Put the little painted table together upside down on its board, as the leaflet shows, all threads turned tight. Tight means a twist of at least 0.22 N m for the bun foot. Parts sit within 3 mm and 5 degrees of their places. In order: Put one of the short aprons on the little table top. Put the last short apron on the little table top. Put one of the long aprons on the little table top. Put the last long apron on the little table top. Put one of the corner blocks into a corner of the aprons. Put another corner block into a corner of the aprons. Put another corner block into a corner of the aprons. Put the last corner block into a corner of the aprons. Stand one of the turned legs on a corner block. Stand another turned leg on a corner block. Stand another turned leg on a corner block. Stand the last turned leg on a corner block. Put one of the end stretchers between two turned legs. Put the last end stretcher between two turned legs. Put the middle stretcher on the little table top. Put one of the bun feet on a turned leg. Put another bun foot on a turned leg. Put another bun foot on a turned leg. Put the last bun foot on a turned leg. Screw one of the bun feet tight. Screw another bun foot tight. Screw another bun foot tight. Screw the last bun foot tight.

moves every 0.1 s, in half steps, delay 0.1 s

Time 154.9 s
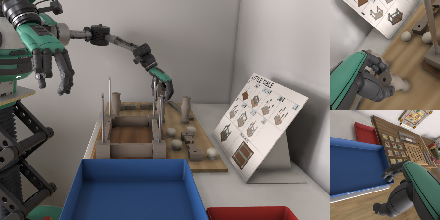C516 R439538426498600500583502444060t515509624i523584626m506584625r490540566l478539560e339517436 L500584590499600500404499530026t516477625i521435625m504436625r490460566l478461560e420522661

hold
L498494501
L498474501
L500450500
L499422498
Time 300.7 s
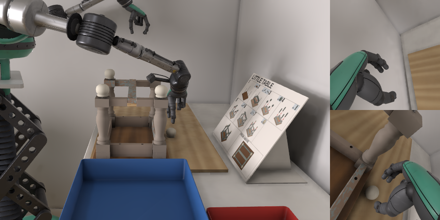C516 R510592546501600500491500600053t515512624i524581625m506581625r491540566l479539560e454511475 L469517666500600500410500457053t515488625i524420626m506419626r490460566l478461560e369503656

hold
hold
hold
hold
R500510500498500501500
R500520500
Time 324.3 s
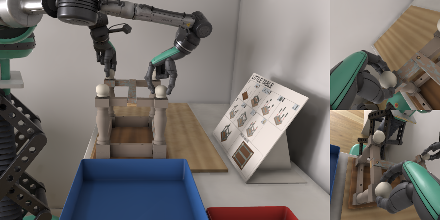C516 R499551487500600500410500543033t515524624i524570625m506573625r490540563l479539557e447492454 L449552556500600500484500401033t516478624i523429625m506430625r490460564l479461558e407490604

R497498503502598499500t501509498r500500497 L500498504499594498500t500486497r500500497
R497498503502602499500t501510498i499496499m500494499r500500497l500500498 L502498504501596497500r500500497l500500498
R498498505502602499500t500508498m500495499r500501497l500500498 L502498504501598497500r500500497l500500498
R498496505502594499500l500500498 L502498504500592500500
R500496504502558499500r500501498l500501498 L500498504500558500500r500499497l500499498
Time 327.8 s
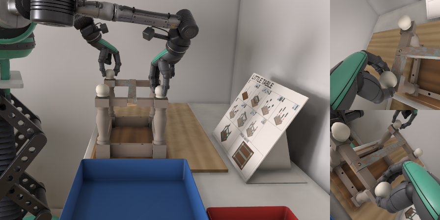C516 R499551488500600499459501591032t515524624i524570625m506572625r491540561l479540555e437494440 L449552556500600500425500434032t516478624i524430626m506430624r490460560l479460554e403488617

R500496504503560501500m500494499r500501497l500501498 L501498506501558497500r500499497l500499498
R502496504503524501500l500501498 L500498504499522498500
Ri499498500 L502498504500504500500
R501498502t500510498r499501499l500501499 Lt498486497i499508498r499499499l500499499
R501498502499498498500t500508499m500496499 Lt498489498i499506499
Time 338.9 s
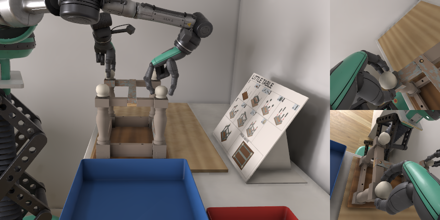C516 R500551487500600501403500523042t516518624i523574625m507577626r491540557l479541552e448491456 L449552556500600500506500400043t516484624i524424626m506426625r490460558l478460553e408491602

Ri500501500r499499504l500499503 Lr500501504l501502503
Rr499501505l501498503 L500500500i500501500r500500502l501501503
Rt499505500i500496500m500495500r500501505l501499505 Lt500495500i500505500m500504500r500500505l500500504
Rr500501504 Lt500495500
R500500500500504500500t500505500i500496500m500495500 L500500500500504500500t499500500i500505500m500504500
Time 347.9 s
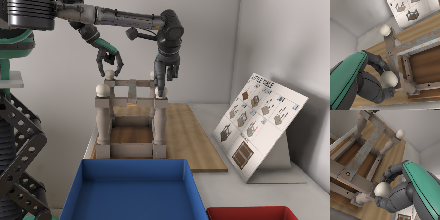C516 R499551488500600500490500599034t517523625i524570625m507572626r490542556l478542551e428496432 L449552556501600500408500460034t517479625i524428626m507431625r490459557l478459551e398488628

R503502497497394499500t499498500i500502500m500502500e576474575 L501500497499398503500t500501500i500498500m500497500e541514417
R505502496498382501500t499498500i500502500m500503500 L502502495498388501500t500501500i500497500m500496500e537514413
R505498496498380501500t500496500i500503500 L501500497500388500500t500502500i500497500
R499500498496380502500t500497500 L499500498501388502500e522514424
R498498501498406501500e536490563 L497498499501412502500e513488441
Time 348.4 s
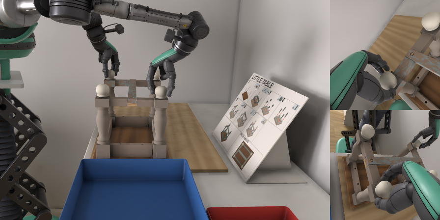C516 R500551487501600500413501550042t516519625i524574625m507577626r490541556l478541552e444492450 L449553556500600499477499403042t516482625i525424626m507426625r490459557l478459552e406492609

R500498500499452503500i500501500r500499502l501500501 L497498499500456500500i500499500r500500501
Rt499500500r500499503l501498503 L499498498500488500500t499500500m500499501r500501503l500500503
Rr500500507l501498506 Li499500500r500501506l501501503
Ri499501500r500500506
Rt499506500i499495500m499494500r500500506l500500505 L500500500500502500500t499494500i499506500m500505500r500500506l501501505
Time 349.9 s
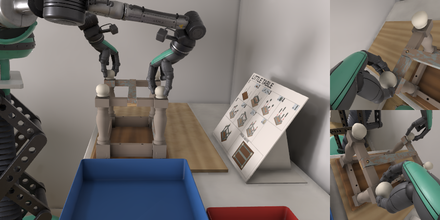C516 R499551487500600499436501577031t515525624i524569625m506573626r491540561l479539556e442493447 L449553556500600500445500417032t516478624i524430625m506431625r491460562l479460555e406490612

R502498504502600499500 L503498505500598500500
R503496505502578499500t500513497r499500497l500501498 L502498504499576498500r500500497l500500498
R502496504504540498500 L500498504499538498500
R503498503 L502498504500512500500
Rm500492497r500501499l500501498 Li498507498r500499499l500499499
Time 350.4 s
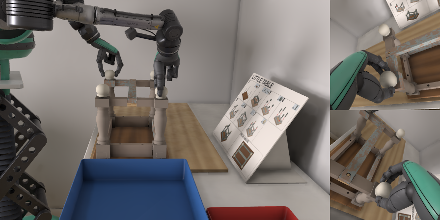C516 R499551488500600500494500600031t516524624i524569625m506572626r490540558l479540553e428497432 L449553556500600500407500464032t516477625i525430626m506431625r490460558l479460552e398488627

hold
R503498503499498498500t499507499i499497500m500496499l500500499 L502498504500496500500t499493498i499504499m500503499
R503498501499494498500t499500500i500501500m500500501r500499501l500499501 L502498504500492500500t500501500i501500500m500501500r500501500l500501501
R503498501498466501500t500499500m500501500 L502498504500468500500i501499500m500499500
R504500498498424501500t500499500i500501500m500502500e561476551 L501498502498428501500t500501500i500498500m500498500
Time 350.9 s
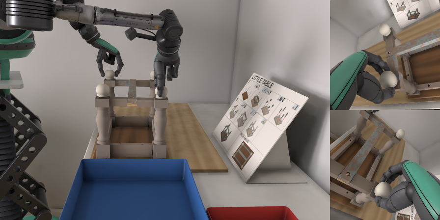C516 R499551488500600500490500600034t517523625i524571626m506573627r490540558l478540552e427497432 L449553556500600500409500460034t516479625i525429625m506431625r491460558l478460552e399487627

R503502497498394501500t499498500i500501500 L500500500498400501500t500501500i500498500m500497500e539518422
R503500497497384499500t499498500i500503500m500503500e577478586 L501502497500390500500t501502500i500497500m500497500e536516415
R501504497496382502500t499496500i500504500m500503500 L500502496501386502500t500502500i500496500m500496500r500500502l501500502
R502498499498380501500t500497500 L498496496501386502500i499497500r500499505l500500503e521510422
R500500500498406501500r500500501l501500501 L495500498501412502500t499500500i499499500e513492441
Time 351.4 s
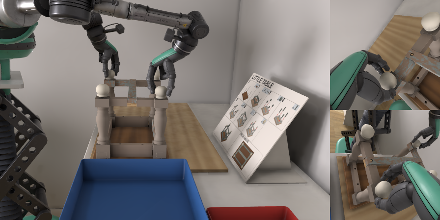C516 R500551487501600500413501550042t516519625i524575626m506577626r490540558l478540552e444492450 L450553556500600499478499403042t516483625i525425626m506426625r491460559l479460554e407492609

R500496500498452501500t499499500m500500499r500500503 L497498499502458499500r500501503
Rm500499499r500500504l501499505 L500498500500490500500r499500502l500500502
R497498499r500499503 L500498500r499500502
Rr500501504 Lr500500502
Rr500501503l500500502 L500500500500500500500r500500502l500500502
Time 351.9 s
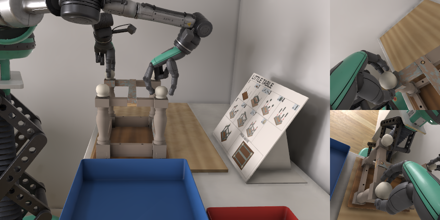C516 R500551487501600500402501520043t516518625i524575626m506576625r490539562l479539557e449492457 L449552556500600500507500400043t515483625i524424625m506425625r490460564l478460557e408491602

Rt499506500i499494500m500495500r500501503l500500502 L500500500t500494500i500505500m500504501l501501503
L500500500500502500500
R500500500500504500500i500494500m500495500 L498500501500504500500t500494500i500506500m500505500
R500500500500508500500t500501500i500499500m500499500 L498500501500506500500t500498499i500501499m500501499
R500498500500516500500t501506499i500497499m500496499r500500499 L500500500500516500500t500493499i499502500m500502499r500500499l500499499
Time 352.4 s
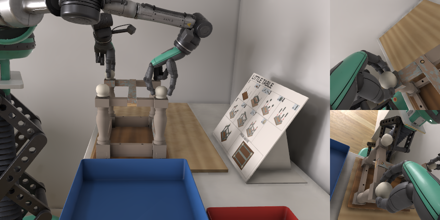C516 R500551487500600500402500522034t515522625i524570626m506573626r490540566l479539559e449492457 L449553556500600500505500400035t516479625i524429626m506430625r490460566l479461560e408491602

R500498500500530500500t501511497i499494498m500494497r500500497l500500498 L501500502500530500500t500488497i499504499m500504498r500500497l500500497
R498500501500552500500t502514496i499493498m500491497l501500497e484498470 L499498503500550500500t500485497i499507499m500506499l501500497e493498532
R497498503502578499500t501512497r500500497 L500498504500574500500m500505499r500500497l501500497e488500550
R498498505502594499500r500500497l501501497 L500498504499592498500t500485497i499508499m500506499r500500497l501499497
R498498505502600499500r500500497 L500498504501598497500
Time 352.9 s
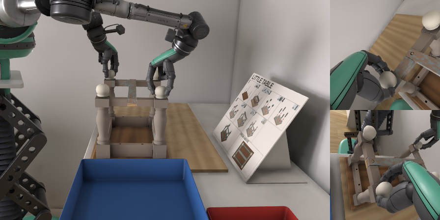C516 R499552487500600499423501563031t516525624i524569625m506574625r490540562l479539556e445492450 L449553556500600500461500408032t516478625i524430625m506431625r490460562l479461556e407490608

R501498506502602499500r500500497l500500498 L500498504501598497500r500500497l500500498e469490576
R503498505504602498500r500500497l500500498 L502498504500598500500t499485496m500505498l500500498
R503496505504578498500 L502498504500576500500r500499497l500500498
R504496505504540498500 L502498504499538498500
Rt498512497r500501498l500501498 L502498504t497486497i499508498l500499499
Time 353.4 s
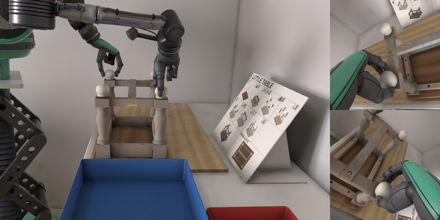C516 R498552488500600500492500600031t517524624i524569625m506572625r491540558l479540553e429496433 L449553556500600500407500462032t517477624i524429626m506431625r490460558l479460553e399488626

L502498504500502500500
Lr500499499l500499499
Rm500493498r499502499l500501499
R503498501500496500500t499506499i499497500m500497499r500501500 L502498504500496500500t499493499i500504499m500503499
R503498501500492500500t500501500i500501500m499500500r500499500l500500501 L502498504500494500500t501500500i500500501m500501500r500501501l500500501
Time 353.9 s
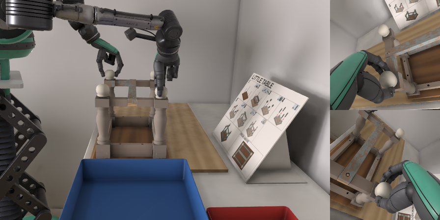C516 R499552488500600501494499600031t517524624i524569625m506572625r490542556l478541551e427497432 L449553556501600500407501464032t516478624i524430626m506431625r490459557l478459551e398488627

R504498500497468499500t500499500m500501500l500499501 L500498504498468501500t500501500i500499500m500499500
R504500498497426499500t499498500i500501500m500502500e558478548 L499498503498428501500t500501500i499498500m500498500
R503502497497394499500t499498500i500501500m500502500 L499500498498398501500t499501500i500498500m500497500e540514420
R503500497498382501500t499498500i500502500m500503500e577480590 L503502497501388502500t500502500i500497500m500496500e537514413
R503502497496380502500t500498500i500503500m500501500 L501500497501388502500t500503500i500496500m500496500
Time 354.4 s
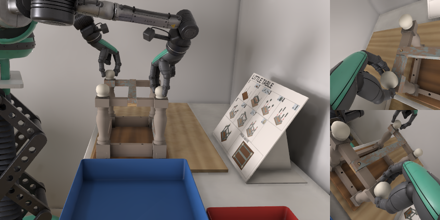C516 R499552488501600500441501581037t517521624i524572625m506575625r490540556l478540552e437493441 L449553556501600499440500420038t516481625i524427626m506428625r490460558l478459552e403490618

R502496499498382501500 L499496498501388502500t501503499e520506425
R500500500498408501500 L497502497501412502500t500501500l500501500e511488442
R498498501499452503500 L499498498502456499500t499499500r500500503l500500502
Rt499499500r500500503l501500502 Lr500501504l501502503
Ri500501500l501499502 Li500501499m500499500l501501505
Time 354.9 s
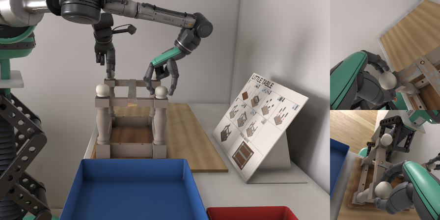C516 R500551487500600500402500521041t517520624i524574625m506576625r490540557l478540552e449491457 L449553556501600500507500400044t516483625i524423626m507425625r490460559l478460554e408491601

R500500500r500499503l501499505 Lr500499504
Rt498505500i500495500m500495500r500500507l500499506 Lt500495500i500506500m500505500r500499505l500500504
L500498500498502501500i500504500m500505500
R500498500499504498500i500494500m500495500l500500503 L498498501500504500500t500495500i500505500m500505500
R500498500499506498500t500499500i500499500m500499500 L498500501500506500500t500499500i500502500m500502500
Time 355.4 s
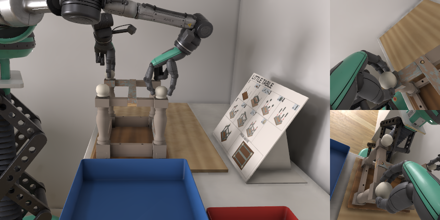C516 R500551487500600500402500521035t515522624i524571626m506573626r491540565l479539559e449491458 L449553556500600500506500400036t516480625i524428625m507429625r491460566l479461559e408491602

R500500500500516500500t501505499i499498499m500496498 L500500500500516500500t500494499i500503500r500500499l500500499
R498500501500530500500t501511498i499495499m500493498r500500497l501500497 L501500502500530500500t500488498i499505499m500503499r500500497l501500497
R498500501502552499500t501510498m500494498 L501500502500550500500t500485497i499507498m500505498e495504531
R499498503502578499500e472500449 L499498503500574500500r499500497l501499497
R499498503502594499500t500508498r500500497l501500497 L500498504499590498500t500485496i500508498m500506498r499500497e481492564
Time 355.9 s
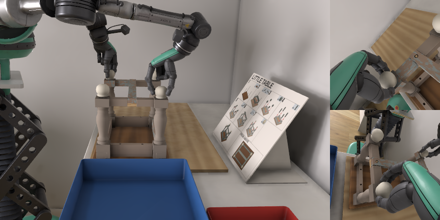C516 R499552487500600500413500549032t515524624i524569625m507573625r491540563l479539557e447492453 L449553556500600500477500403032t516478624i523430625m506431625r491460563l479461557e407490605

R500498504502600499500t500509498i499495499m499492498 L500498504501596497500r500500497l500500498
R500498504502602499500t500510498i499494498r499500497 L500498504501598497500r500500497l500500498
R501496506502602499500t500511497i499493498m500491497r499500497l500500498 L502498504502598499500t500485497l500500498e463496581
R503496505504580498500l500500498 L502498504500576500500r500499497l500499498
R503496505504540498500m500492498r500501498l500501498 L502496504499538498500
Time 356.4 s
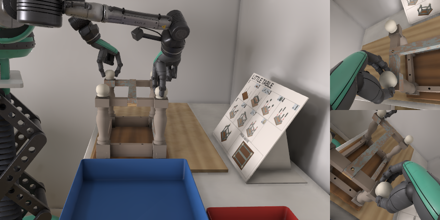C516 R499552488499600499484501599031t516524624i524569625m506573625r490540559l479539554e432495435 L449553556500600500411500455032t516478624i524430625m507431625r490460559l479460554e401488623

hold
L502498504500502500500r500499498l500499498
Rt499513497i499495499m500494498r500501499l500501499
hold
R503496501499498498500t499507499i499497499m500497499 L502498504500496500500t499493498i499504499m500503499
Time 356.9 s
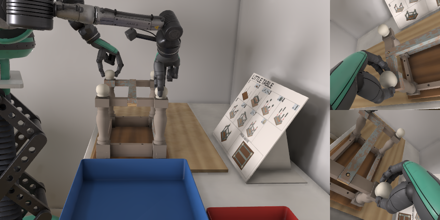C516 R499552488500600500494500600032t516524624i524569625m506572625r490541557l479541552e428496432 L449553556500600500407500464032t517478624i525430625m507431625r490458556l478458551e398488628

R503496501499494498500t501500500i500499500m499500500r500499501l500499501 L502498504500492500500t500501500i500501500m500501500r500500501l500501501
R504496500499466498500t500499500i500501500m500501500 L501498502498468501500i500499500m500499500
R504498498498424501500t500498500i500501500m500501500 L499498503498428501500t500501500i500498500m500498500l500500501e530510446
R503500497498394501500t499498500i500502500m500502500e577476577 L500500500498398501500t500501500i500498500m500497500e539506418
R503502497498384501500t499498500i500502500m500503500 L501500497500388500500t500502500i500497500m500497500
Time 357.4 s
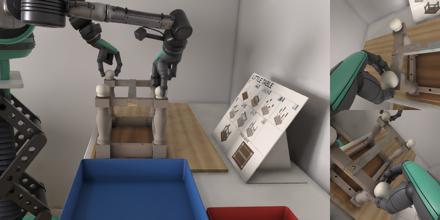C516 R499552488500600500459500591036t517521624i525571625m506574625r490540558l478540553e433495437 L449553557500600499425500434036t516481624i525428625m507430625r490458557l478459552e401489622

R503498497498382501500m500502500 L500498496501386502500t501502500i500497500m500497500e529520416
R499502498498382501500 L498502496501388502500t501501500e523512421
R500498500498406501500t500499500e535490561 L498498496501414502500t500501500m500498500r500501502l501501502e513494441
R500498500498452501500i500502500r500500502l501500502 L499498498500456500500t499500500i499499500r500501504l501502503
R500496500498486501500t499499500i499502500r500500504l501499504 L500496500m500498500l500501502
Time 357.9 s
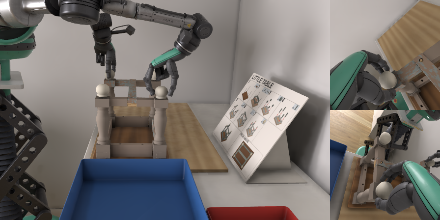C516 R500552487500600500402500522040t516520624i525573625m506576626r490540558l478540553e448492456 L449553556500600500505500400042t517483625i525425625m507426625r490459558l478459553e408492603

Rt499499500i499502500r500499504l500499503 Lt499499500l501502503
Rr500500502 Lt499499500r500500502l501502503
Rt500505500i500495500m500495500r499501505l500500504 Lt499494500i500505500m500504501r500500505l500500505
R500500500500502500500t500505500 L500500500500502500500l500499503
R500500500500504500500i500495500m500495500 L498500501500504500500t500495500i500505500m500505500
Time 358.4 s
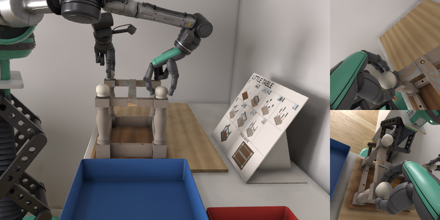C516 R500551487500600500402500520037t515521624i524572625m506574626r490540564l478539558e449491458 L449553556500600500507500400038t515480625i524427625m507426625r490459564l479461559e408492602

R500500500500506500500t500503500i500496500m500500499r500500501 L498500501500508500500t500501500i500505500m500506500
R500500500500516500500i499498500m500497499 L501500502500516500500t500495499i500502500m499502499
R498500501500530500500t501508498i499496499m500494498r500500497l501500498 L501500502500528500500t500488498i499504499m499503499r500500497l500500498
R498498501502552499500t501509498m500493498 L500500500502550499500t500483496i499505498m500504498l501500497e494500529
R499498503502578499500r500500497l501500497 L499498503502576499500
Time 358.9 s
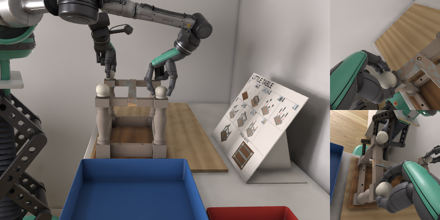C516 R499552487500600500407500537032t515524624i524569625m506573625r490540565l479539559e448491456 L449553556500600500490500401033t516479625i524430625m506431625r490459564l479461558e408491604

R500498504502594499500i499496499r500500497l501500497 L500498504500592500500t500484496i499507498m500506498r499500497l501499497e481490564
R500498504502600499500t500508498i499495499m499492498 L501498506499596498500t500487497i499507499
R501496506502602499500t500510498i499494499m499491498r500500497l500500498 L501498506499596498500t499485497i499508499r500500497l500500498
R503496505502602499500t499511498r500500497l500500498 L503498505502596499500r500499497l500500498
R503496505504580498500m500492498l500501498 L502498504502576499500l500500498
